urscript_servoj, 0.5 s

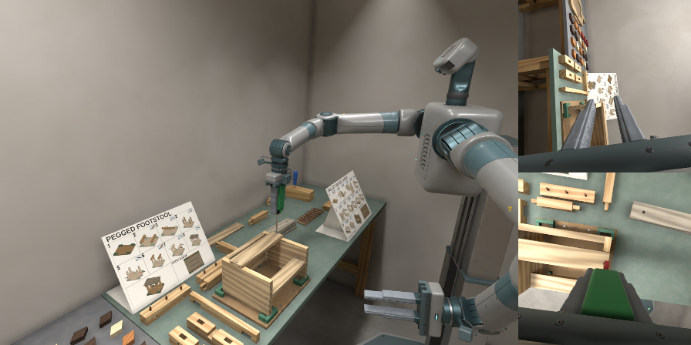R joints 88 0 -100 69 91 -78 89, 651 96 300, 2 1 -100, -34 -94 -2, 42. L joints 143 94 125 121 -89 -85 -124, 305 507 261, 99 0 -11, 11 0 99, 34. Torso joints 928. Base. Camera 406 1206 823, 27 -91 -31, -96 -28 1
servoj([1.5295, 0.0000, -1.7520, 1.2063, 1.5864, -1.3675, 1.5552]) # right
rq_move(172) # right
servoj([2.4954, 1.6383, 2.1837, 2.1096, -1.5571, -1.4902, -2.1678]) # left
rq_move(186) # left
set_torso([0.928])
set_base([0.000, 0.000, 0.0000])

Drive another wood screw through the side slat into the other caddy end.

servoj([1.5124, -0.0107, -1.7617, 1.1810, 1.5831, -1.3655, 1.5503]) # right
rq_move(192) # right
servoj([2.4958, 1.6358, 2.1844, 2.1115, -1.5548, -1.4892, -2.1675]) # left
set_base([0.000, 0.000, -0.0003])
